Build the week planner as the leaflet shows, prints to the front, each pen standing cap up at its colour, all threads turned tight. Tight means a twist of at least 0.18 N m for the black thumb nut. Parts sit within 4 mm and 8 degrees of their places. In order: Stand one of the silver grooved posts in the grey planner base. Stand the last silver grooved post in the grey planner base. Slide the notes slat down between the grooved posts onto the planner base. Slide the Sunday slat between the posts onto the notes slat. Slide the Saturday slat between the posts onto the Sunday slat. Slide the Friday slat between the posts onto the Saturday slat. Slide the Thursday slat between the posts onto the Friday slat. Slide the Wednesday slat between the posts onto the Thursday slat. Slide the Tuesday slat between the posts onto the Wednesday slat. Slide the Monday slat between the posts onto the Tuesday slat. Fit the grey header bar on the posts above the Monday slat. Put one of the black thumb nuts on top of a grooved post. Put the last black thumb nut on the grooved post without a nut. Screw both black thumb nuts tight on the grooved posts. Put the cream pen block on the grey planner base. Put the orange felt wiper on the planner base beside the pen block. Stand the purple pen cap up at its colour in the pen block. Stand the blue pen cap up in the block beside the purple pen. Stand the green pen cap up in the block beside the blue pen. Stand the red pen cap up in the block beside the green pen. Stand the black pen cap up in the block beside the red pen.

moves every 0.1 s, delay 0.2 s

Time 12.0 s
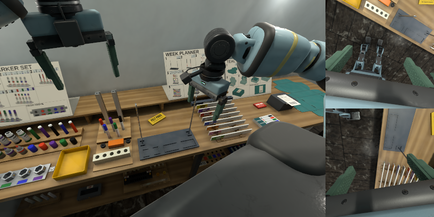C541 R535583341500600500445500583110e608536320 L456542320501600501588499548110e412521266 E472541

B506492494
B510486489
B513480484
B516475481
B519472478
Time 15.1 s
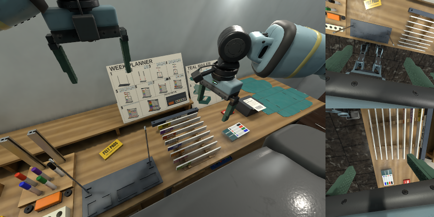C543 R553582334500600500459500591110e621536301 L471541326501600500594499533110e419520280 E481543

E582517
hold
hold
hold
hold
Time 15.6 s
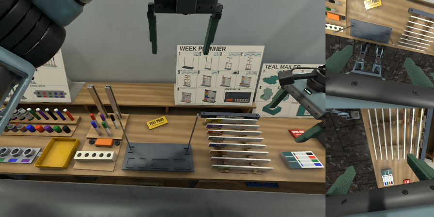C548 R589580306500600500497500600110e640534250 L510539330501600500600499494110e445518308 E503548

hold
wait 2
R500491503 L491506505500500500460e489499501
R500484507500501500460 L480512512500500500460e477498501
R498488516500502500460 L467519520500500500460e463495499
R497498525500503500460 L457525526500500500460e456491496
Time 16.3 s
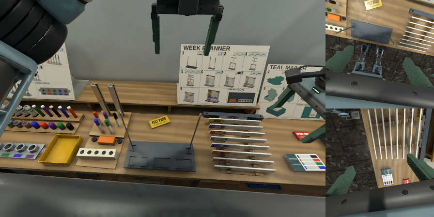C548 R589577307500600500499500600103e639533250 L507542332501600500600499494092e440518309 E504548

R497515536499504499460 L452530529499500500465e455499497
R497528542500504499460 L451529529e459510499
R497543536500504500460 L451531530e462519500
R498552525501503500473 L451530530e466520498
R499559513 L450530529501501500500e469520497
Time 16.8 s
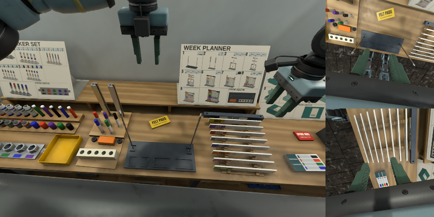C548 R588587325500600499505501600031e633532263 L482557346501600500600499493042e418520307 E504548

R500562504 L451530529e472518496
R500565499 L451532529
R500564499 L451531529
R500556500 L453528529
R500546499e495516507 L457529526
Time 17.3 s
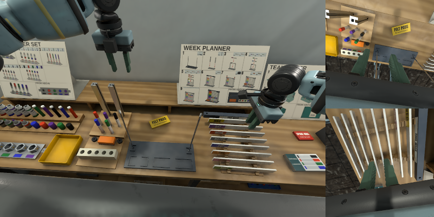C548 R588620329501600500507500600019e631544269 L455575363501600500600499492042e404531306 E504548

R500532499e496510506 L468531519
R500519500e498507503 L480532512
R500510499e499504501 L491527505
L498517502
L500509500
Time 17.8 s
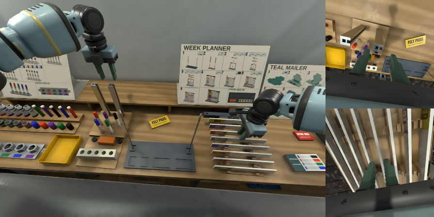C548 R588636328501600500507500600019e629550272 L440591371501600500600499492042e400539305 E504548

hold
hold
hold
L500508500500501501500
L499516499
L499521499
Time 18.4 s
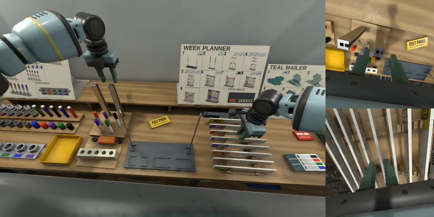C548 R588636329501600500507500600019e629550272 L439593372500600501600500492042e400541306 E504548

L499520500
L500518500
L500512500
L501506500
L500502500499500500500
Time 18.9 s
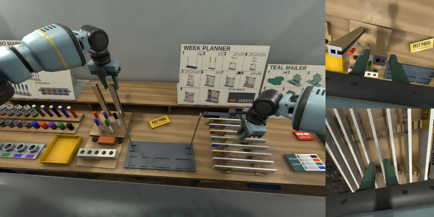C548 R588636329501600500507500600019e629550272 L439604371500600500600500491042e400546306 E504548

hold
L500500500500500500460
L501500500500500500460
L500500500500500500462
hold
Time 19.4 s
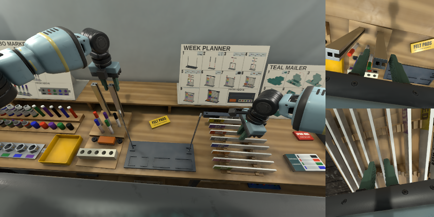C548 R588636329501600500507500600019e629550272 L439605371500600500600500491031e400546306 E504548

hold
hold
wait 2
L500491500
L500480500
L501470499
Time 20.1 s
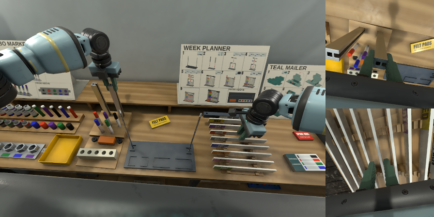C548 R588636329501600500507500600019e629550272 L439603371499600500600500491024e400546306 E504548

L502464497
L505453491
L508444483e495472494
L512443473500499500500e493471492
L516447466e493475491
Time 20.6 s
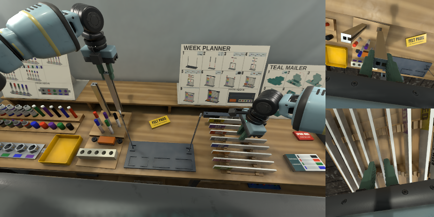C548 R588636328501600500507500600019e629550272 L441581367500600500600500491024e399535304 E504548

L518448463e495476491
L518449462499499500500e498471490
L519449462e500462486
L519449461500499500500e502457483
L519449461500499500500e504457480
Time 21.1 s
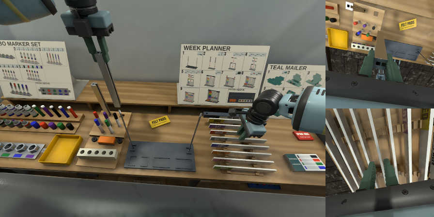C548 R588636329501600500507500600019e629550272 L451552348500600500600500493024e397519299 E504548

L518450461e507456477
L518452464500499500500e510460479
L516460469e510473484
L512475476499499500500
L508487483
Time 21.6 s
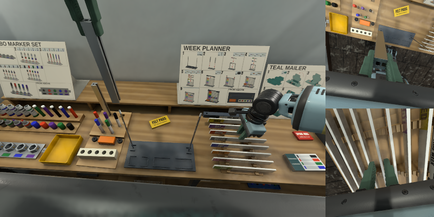C548 R588636329501600500507500600019e629550272 L460527329500600500600501495024e401499289 E504548

L505504490
L502514496
L500516499
L500513500
L500506500
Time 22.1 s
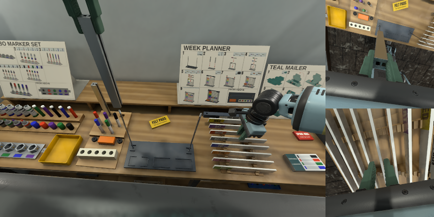C548 R588636329501600500507500600019e629550272 L463528323500600500600500495024e400499288 E504548

hold
L500500500
L500500500
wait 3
L500500501
L501502502
L501504501
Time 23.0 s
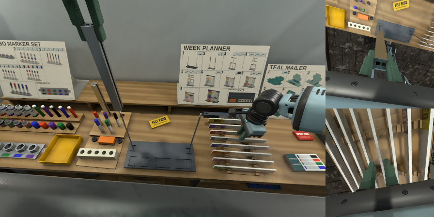C548 R588636329501600500507500600019e629550272 L463530323500600500600500495024e399499288 E504548

L500505500
L499505500
L500505500
L500504500
L500504500
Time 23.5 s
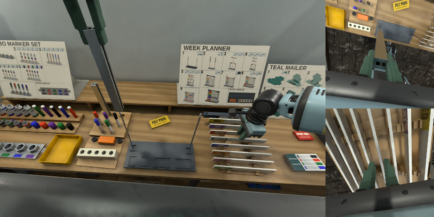C548 R588636329501600500507500600019e629550272 L463533324500600500600500495024e399501289 E504548

L500505500
L500504500
hold
hold
hold
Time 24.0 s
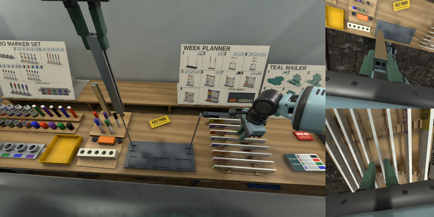C548 R588636329501600500507500600019e629550272 L463535324500600500600500495024e398501289 E504548

L500505500
L500515500
L499525500
L499530500500500499500
L500535500
L500541500
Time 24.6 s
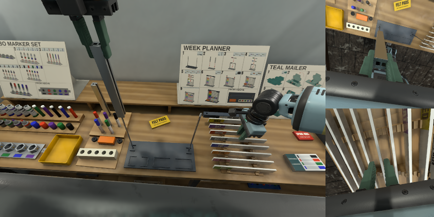C548 R588636329501600500507500600019e629550272 L463543324500600500600500495024e396506291 E504548

L500546500
L499547500
L499547500
L500547499
L500546499
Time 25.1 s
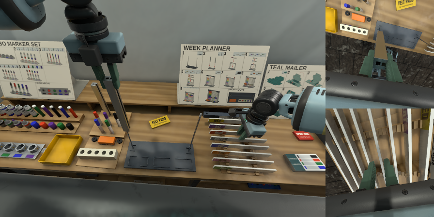C548 R588636329501600500507500600019e629550272 L463567324501600500600499495024e392517294 E504548

L499546500
L499545500
L499543500
L499535500
L499523500
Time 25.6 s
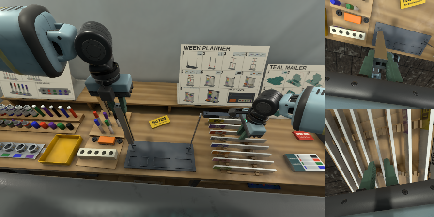C548 R588636329501600500507500600019e629550272 L463592323501600500600499495024e391529298 E504548

L499514500
L499511500
L499508500
L499504500
hold
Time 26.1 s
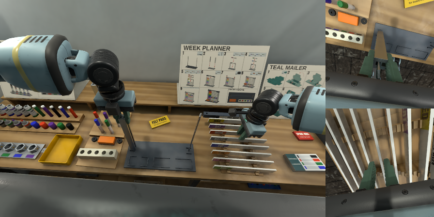C548 R588636329501600500507500600019e629550272 L463603323501600500600499495024e391533300 E504548

hold
L500500500500500500500
hold
hold
hold
hold
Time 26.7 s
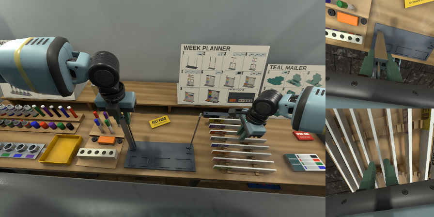C548 R588636329501600500507500600019e629550272 L463603323501600500600499495024e391533300 E504548

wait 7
L500500500500500500518
hold
hold
hold
hold
hold
L500499500
L499491500
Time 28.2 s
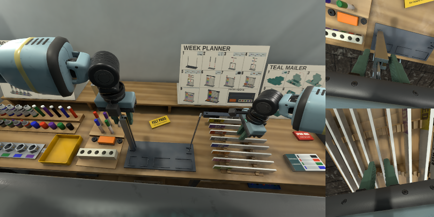C548 R588636329501600500507500600019e629550272 L463603323501600500600499495042e391533300 E504548

L499481500500500501500
L498471501
L497464504499501500500
L491464511
L483470520
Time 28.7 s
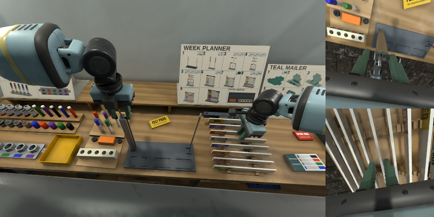C548 R588636329501600500507500600019e629550272 L462591324500600500600500495042e390529298 E504548

L473482532e492495493
L464493541500501500500e492500494
L459500547
L457503550
L456506550500501501500
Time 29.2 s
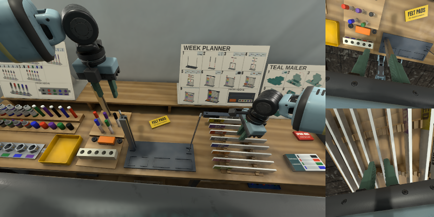C548 R588636329501600500507500600019e629550272 L446582342501600499600499493042e386527295 E504548

L457505550
L460504547501501501500e512504510
L463506543501501501500e515504512
L473513532e514508511
L483521521
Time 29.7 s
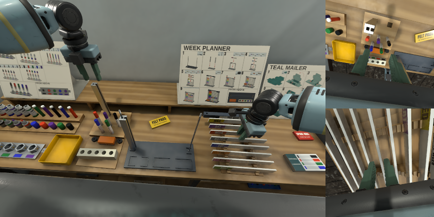C548 R588636328501600500507500600019e629550272 L424585367500600499600500492042e391531299 E504548

R500499501500500501500 L492521511
L498520504
L500511500
hold
L500500500
